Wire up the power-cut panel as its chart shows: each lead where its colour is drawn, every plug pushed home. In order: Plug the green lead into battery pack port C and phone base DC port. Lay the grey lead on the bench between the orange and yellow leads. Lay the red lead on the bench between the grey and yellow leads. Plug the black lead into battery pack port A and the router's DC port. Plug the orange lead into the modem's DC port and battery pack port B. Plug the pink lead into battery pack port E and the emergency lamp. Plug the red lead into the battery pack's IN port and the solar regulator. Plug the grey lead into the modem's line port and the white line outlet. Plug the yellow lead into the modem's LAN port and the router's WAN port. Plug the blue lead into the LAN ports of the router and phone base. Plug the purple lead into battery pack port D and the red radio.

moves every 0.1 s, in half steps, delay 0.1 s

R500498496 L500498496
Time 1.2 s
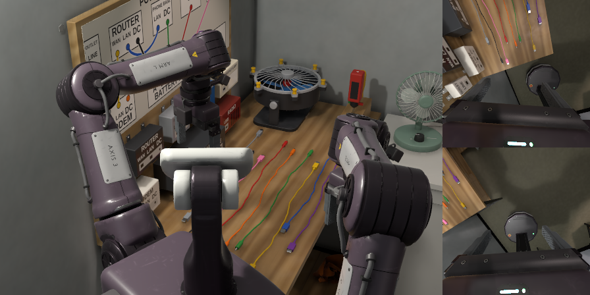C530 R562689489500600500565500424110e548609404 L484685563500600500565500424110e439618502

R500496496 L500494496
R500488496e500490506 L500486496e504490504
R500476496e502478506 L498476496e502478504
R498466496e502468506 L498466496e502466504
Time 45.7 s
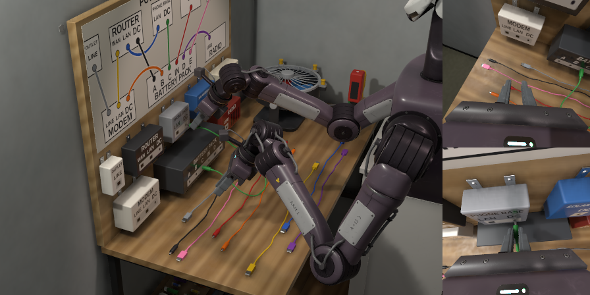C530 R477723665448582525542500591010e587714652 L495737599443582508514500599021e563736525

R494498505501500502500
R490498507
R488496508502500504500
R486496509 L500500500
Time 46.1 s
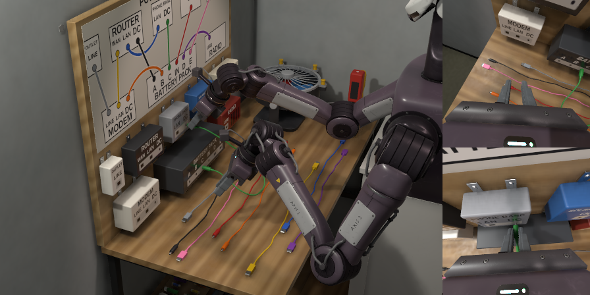C530 R475723666448582525542500591010e586712653 L495737598443582508514500599021e563736525

R483496510
R485496510
hold
hold
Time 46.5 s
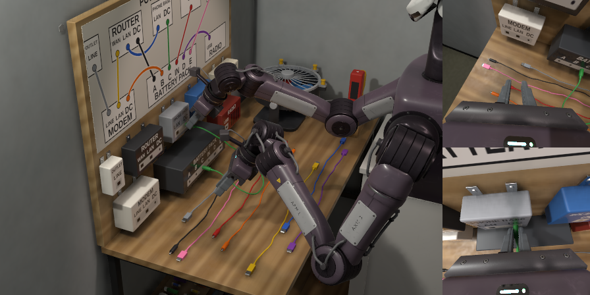C530 R474723666448582525542499591010e585711653 L495736598443582508514500599021e563736525

hold
hold
R497496504
R503496501501500506511
R504496500
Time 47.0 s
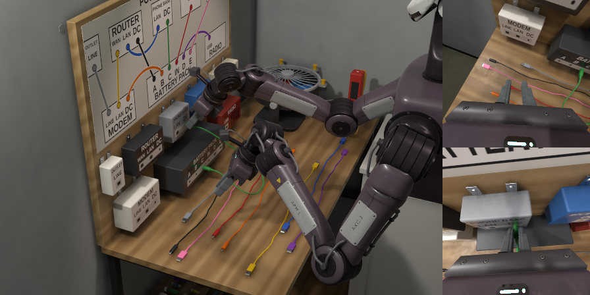C530 R474723666448582525542500591010e585711653 L495737598443582508514500599021e563736526

R504496500
hold
R505496497
R509492496
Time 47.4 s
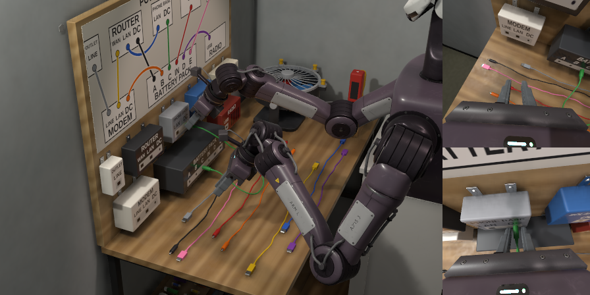C530 R474723667446581525542500591021e586712653 L495737599443582508514500599021e563736525

R517486494
R532474487
R544468481500502500500
R558474479500504500500 L503498501500498500500
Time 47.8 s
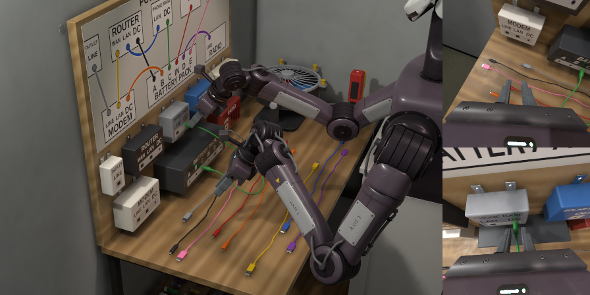C530 R477720665446580525542500591021e588714652 L495737599443582508514500599021e563736525

R572486483500508500504 L503498501500496500503
R576502501500516500500 L503500501501494502500
R573516523500524500500 L503500501502490504500
R570524540498532501500 L504502503501488502500
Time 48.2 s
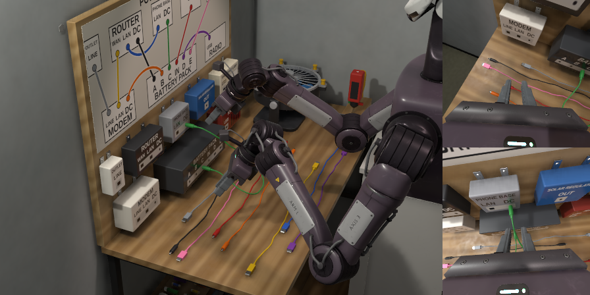C530 R491717662447580529548500588021e595722650 L495737599443582507511500599021e562736525

R569528547499536503500 L504502505501488502500
R568528549499536503500e545518534 L504500505502488504500
R568528549498536501500 L504500503504486503500
R566528550498536501500 L504500503503486501500
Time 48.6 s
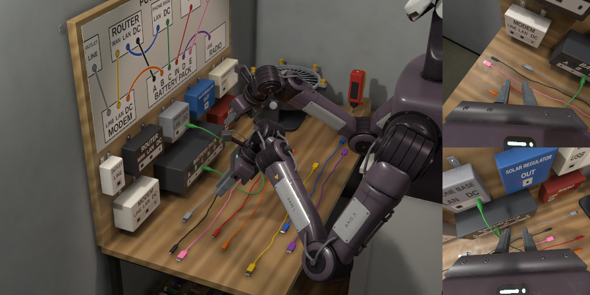C530 R506723671455579540569502573025e606728657 L495737599441580502502499600024e558733523

R567528548501536502500 L504502503501486502500
R567528548499538503500 L504502503501486502500
R567528548498538501500 L503500501502486504500
R567528548498536501500 L503500501502486504500
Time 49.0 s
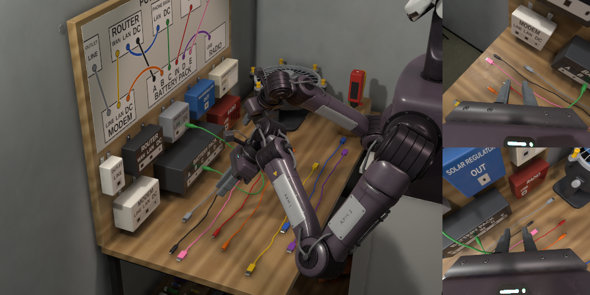C530 R519728681464579550584504554025e617730664 L496738600440580497492498600024e554731524

R569528547499536503500 L503502501501486502500
R566526546501536502500 L504502503503486501500
R560528547500536500500 L502504504503486501500
R541528549497532499500 L492510506500480500500
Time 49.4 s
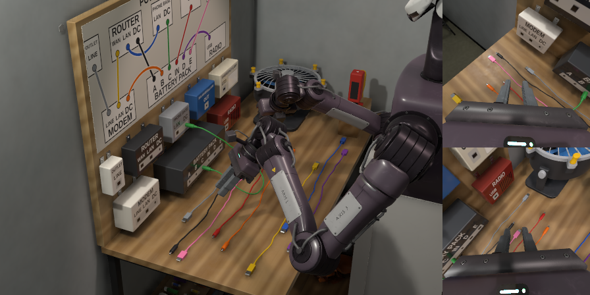C530 R533735692478579557596506529025e628730670 L496739601439579491481496598024e551729525

R522530551496530497500 L483516510502474499500
R505530556497528495500 L473524513501470497500
R489530556497526495500 L468530513500466496500
R483528557497524495500 L468530516502466495500
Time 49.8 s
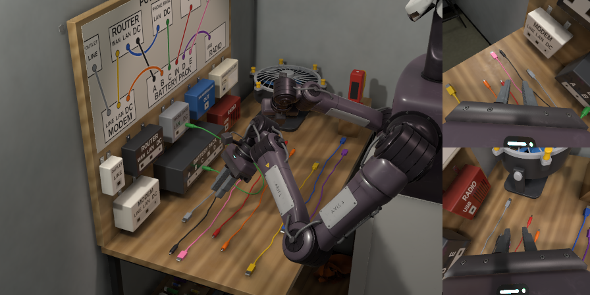C530 R541743705495581559600504502025e629728673 L492743603442579480462496592024e547726531

R484530559497524495500 L466530516501466497500
R482534564498528496500 L462532518502468499500
R478536570499530498500 L457536521503472501500
R476536574500530500500 L454538524504478503500
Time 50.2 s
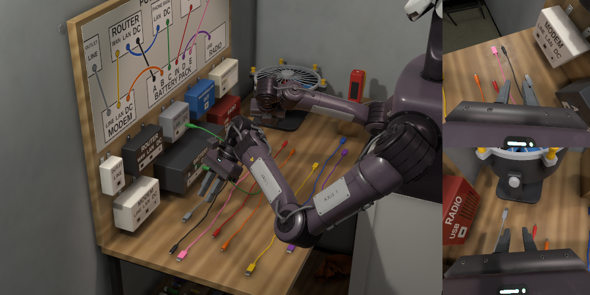C530 R537749717509582557599500485025e619723676 L485749607450581467441496581024e543722542

R476536569501530502500 L454536524504482503500
R483526553501524502500 L464528517504486503500
R491514531501514502500 L478516510502492504500
R497504512501506502500 L493506503
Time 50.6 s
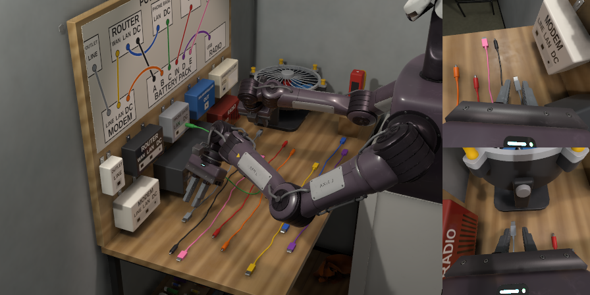C530 R532758733522582553592499462025e606714677 L475757612456581461428495569024e541716554

L499500498503500501500
hold
hold
hold
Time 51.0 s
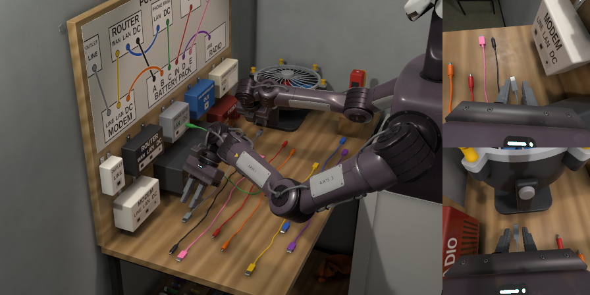C530 R531759736524582552591500458025e604713677 L473759613456580460426493567024e541715555

hold
hold
R502496495 L502498495
hold
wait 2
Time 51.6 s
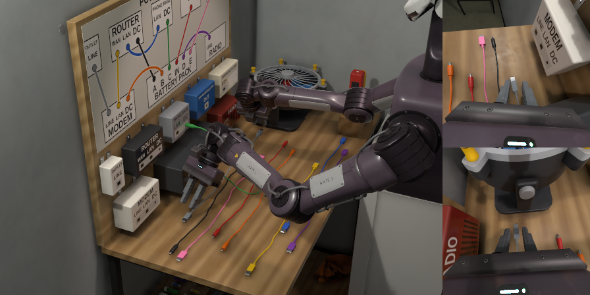C530 R531759736524582552591500458025e604713677 L473759613456581460427493568024e541715555

R501520497 L501518497500500500506
R500538500 L500538496
R500538500 L500540496
R502526499500502500500 L501528497500500500500
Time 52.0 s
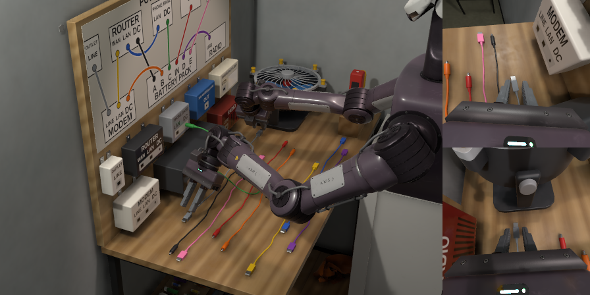C530 R531764736524582552591500458025e603713676 L473763613456580460427493568024e542716555

R503518496 L504518498
R500512496 L504512498
L503506496
R503500496
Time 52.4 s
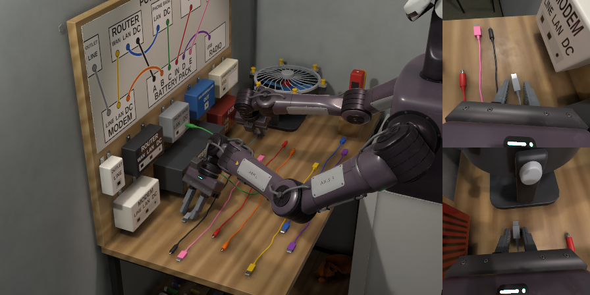C530 R531769736525582552590500457025e602713675 L473768613456580460427493567030e543716556

hold
R503500496500498500475 L501500497500500500470
hold
hold
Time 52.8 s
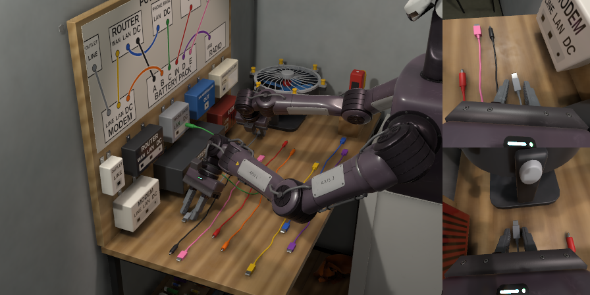C530 R531769736524582552590500457025e602713675 L473769613456580460427493568030e543716556

hold
hold
hold
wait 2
R504492498 L501490497
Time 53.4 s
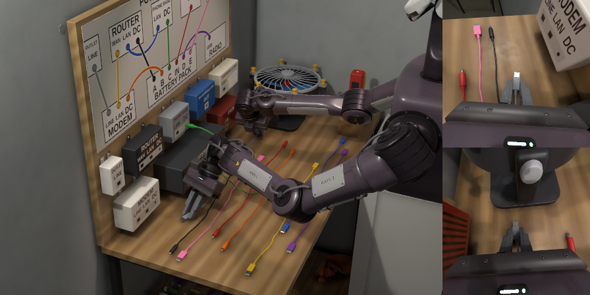C530 R530769736524582552591500458014e602713675 L473769613456580460427493568014e543716557

R505482496 L500482496
R508466489 L506468488
R515456480 L514458478502498504500
R527456460 L526458461503494507500
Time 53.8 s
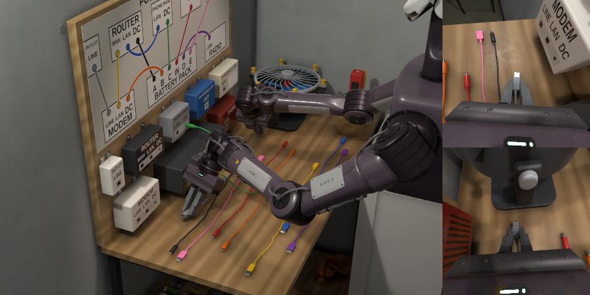C530 R531764735524582552591500458014e604714676 L473764612456580460427493568014e542716555

R538458444500498500500 L536462445504490509500
R545464436 L540466436505490511500
R544470439499498498500 L540470436505490511500
R534480450501498497500 L532480451504492509500
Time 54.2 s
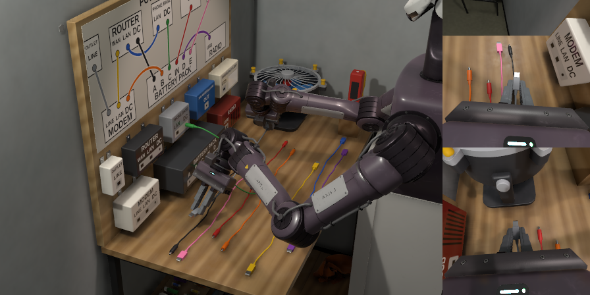C530 R538757725523582552591501459014e614720677 L480757602453579461424486563014e542721540

R520488468 L520488468503494505500
R510496484e500508491 L508494485
Re496504491 L502498495
hold
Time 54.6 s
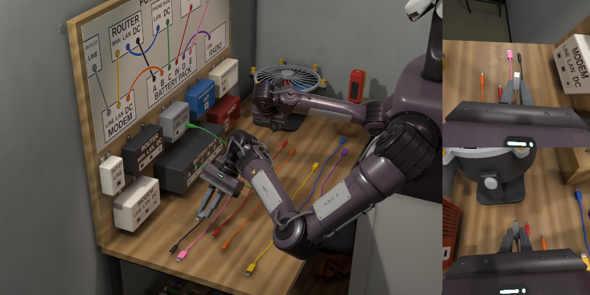C530 R543754717523582553592500460014e619724676 L485754595451578461422481560014e542722531

R502498499
hold
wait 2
R502498499 L502498499
R506498504 L502498504 B500500502
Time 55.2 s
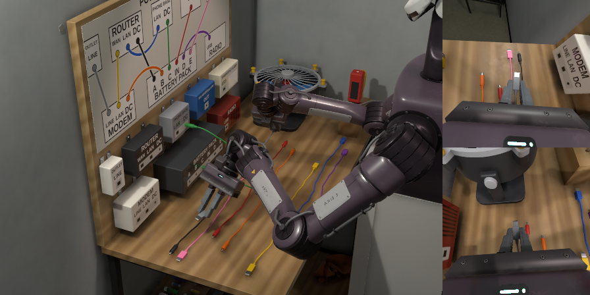C530 R543754717523582553592500460014e619724675 L485754595451578461422481560014e542722531

R512498507500502500500 L502498513500502500500 B499501505
R514498507 L502498513 B499501507
R510496502500502500500 L503498505
hold
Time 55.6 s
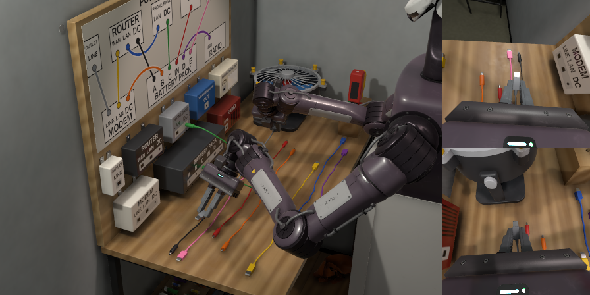C530 R543754717523582553592500460014e619724675 L485754595451578460422481559014e542722532

L503500501500502500500
hold
R502498499
hold
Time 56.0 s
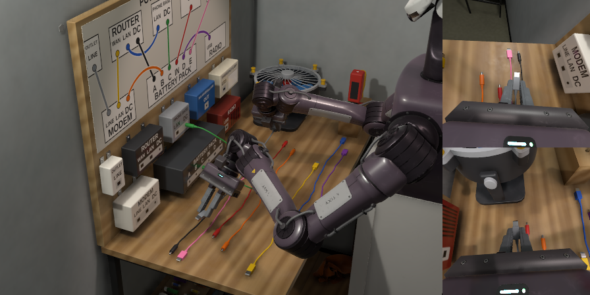C530 R543754718523582552592499460014e619724675 L485754595451578461422481560014e542722532

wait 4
Re495492498 L501500497e502494504
R501500497e497484497 Le503488505
Re497478497 Le504482505
Re498474496 L502500499e504478505
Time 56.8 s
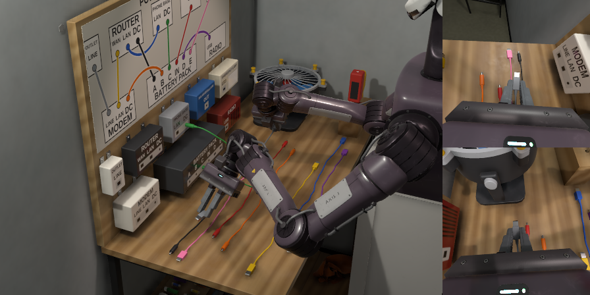C530 R543754718523582552592499460014e619722675 L485754595451578461422481560014e543720532

Re498470496 Le506472504
Re498466496 Le507470506
Re497464495 L501500497e507468506
Re496462495 Le507466506
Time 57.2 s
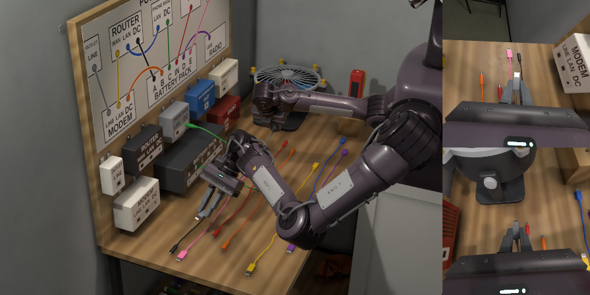C530 R543754718524582552592499460014e620716675 L485754595451578460422481560014e544715532

Re496462495 Le508466507
Re496462495 Le508466507
Re493464494 Le506468508
Re493466494 Le506470508
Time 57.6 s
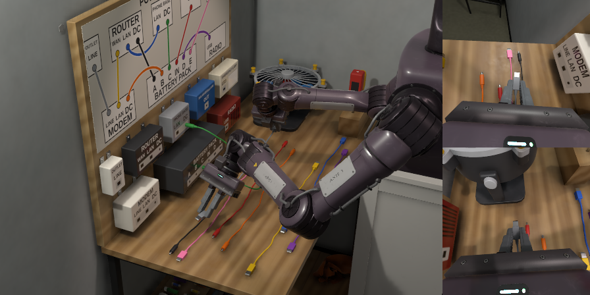C530 R543754718523582552592499460014e620708674 L485754595451578460422481560014e545707533

R503496497e494472496 L502496499e506474508
Re494478496 Le503480507
R502496499
Re493490499 Le501492506
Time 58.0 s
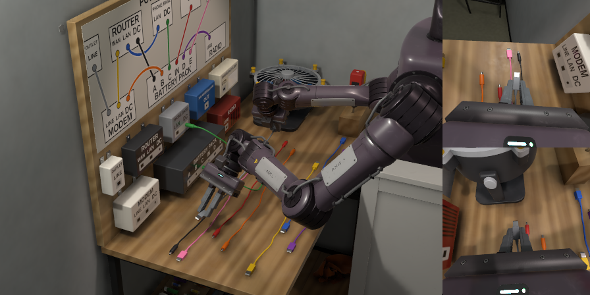C530 R543754717523582552592500460014e620702673 L485754595451578461422481560014e547702533

hold
hold
hold
hold
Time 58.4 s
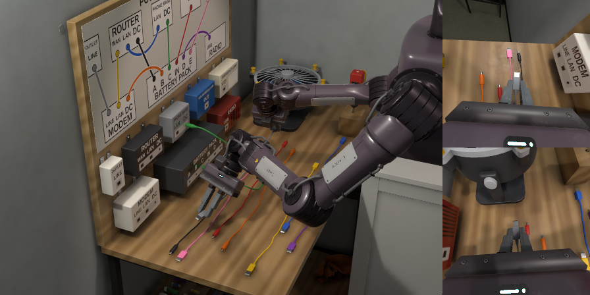C530 R543754718523582552592499460014e620701673 L485754595451578461422481560014e547701534

hold
hold
R510500484 L512500483499498498500
R522502468500498500500 L523502465497496495500
R538506445 L539506442497492488500
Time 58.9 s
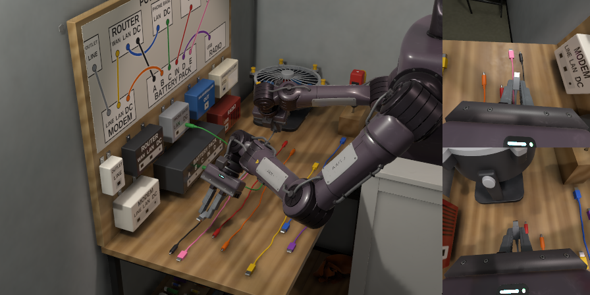C530 R544754717523582552592500460014e621702673 L486754594452578460422482559014e547701533

R552508427500496500500 L552510423495488485500
R557514418 L559516413492488484500
R555520419500498500500 L560520415492488484500
R546530432500498500500 L549532431496488486500
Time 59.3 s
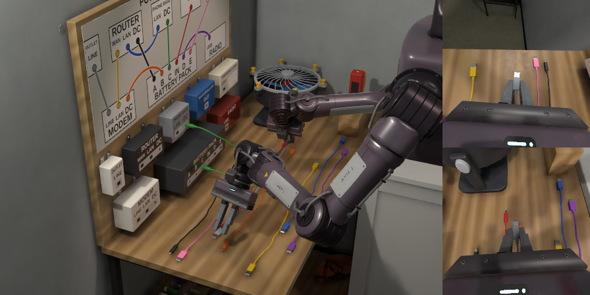C530 R555757700521582553593500463014e633706671 L498757577464581453416494553014e552705521

R535542451500498500500 L536542448496490491500
R521544470 L522542468
R510538484500498500500 L512536483499498498500
R505524491 L506526495
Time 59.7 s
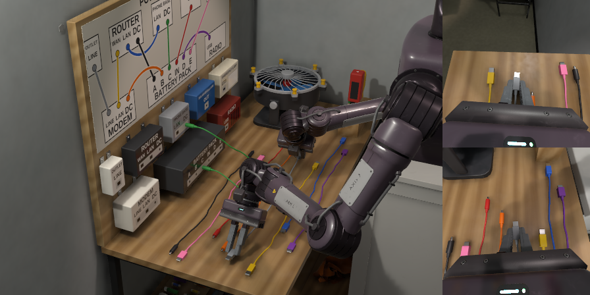C530 R562766691521582554593500464014e640707670 L504766567472582450413500549014e558707514

R503512497500500500510 L504514498500500500510
R502504499500500500509 L502504499501500502509
R502500499
hold
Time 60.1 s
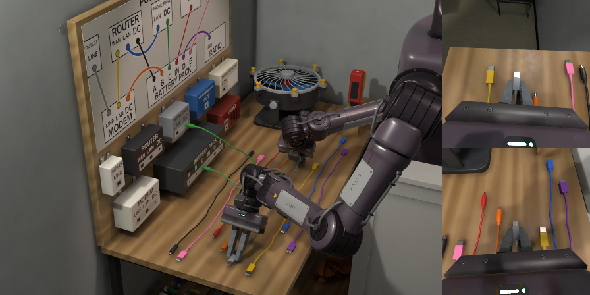C530 R562769690520582554593500465014e639707670 L505769566472582450412500548015e559708514

hold
hold
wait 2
R502490499 L502488499
R502478499 L500476500
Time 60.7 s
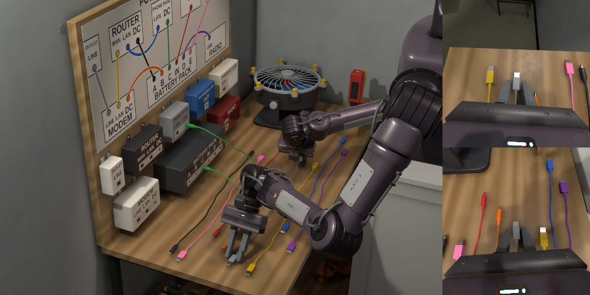C530 R562769690520582554594500465023e640707670 L505769566472582450412500548023e559708514

R499460507501502502500 L497460508500504500500
R494444516 L492444517501510502500
R488432532502502504500 L485432534502518504500
R483430545503502505500e492496506 L478430548501524506500
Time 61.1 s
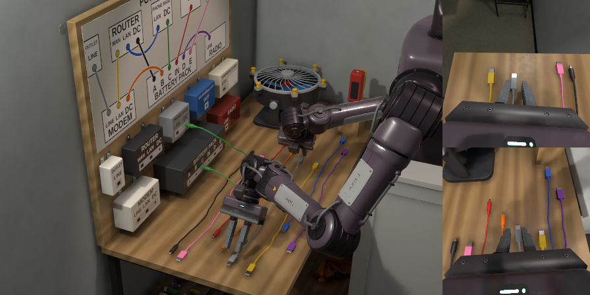C530 R561761692520582554593501464023e640706671 L504761569470582451414499551023e557706513

R480434556503504507500 L471432557502526508500
R480440556503504507500 L472438559503524507500
R483458550502504504500 L477456550503514505500
R487478539 L485478540502500504500
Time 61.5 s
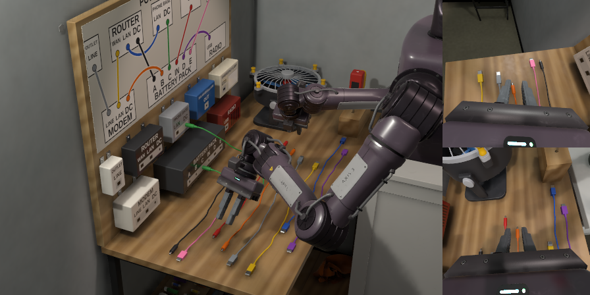C530 R557747703517582555592506462023e638705673 L498746580457581459425494566023e551703517

R491500524500502496500 L492502526503486501500
R494518516499502494500 L497518517502474499500
R496528515497500495500 L497530512502468499500
R497532517497500495500 L496534515501470497500
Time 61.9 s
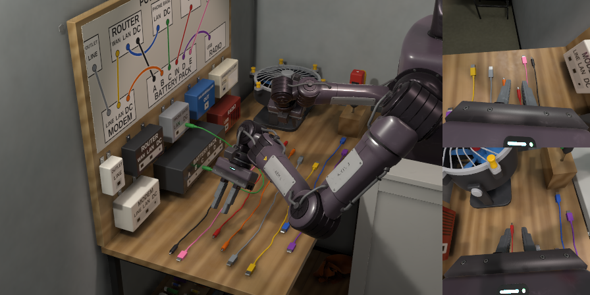C530 R554746710520582554592504460023e634704674 L495746587460581456420493559023e549703526

R496538520498502496500 L498542519499478494500
R492544521 L497546521498484492500
R493540519 L495540518498492492500
R495526513500500500500 L497530512499498494500
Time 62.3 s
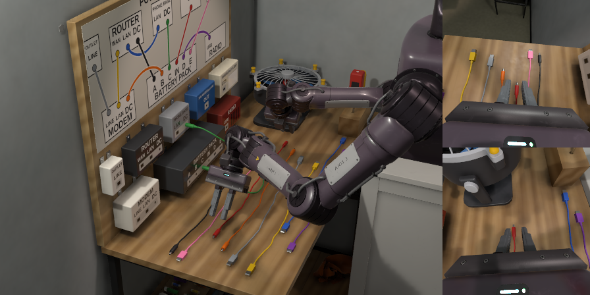C530 R553755715523582552591500459023e630704673 L494755592472582449410497543023e550703539

R500512504 L500514504498500496500
L500502500
hold
hold
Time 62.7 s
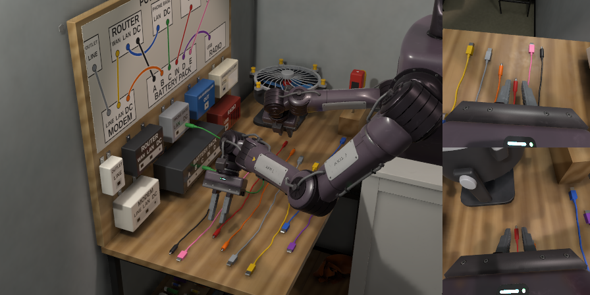C530 R552759717524582552591500459023e629704673 L494759594476582447409501542023e551702544

R500518500500504500500 L501520497503502501500
R499538498 L503542497
R498538496 L503542497
R501528497 L502528499
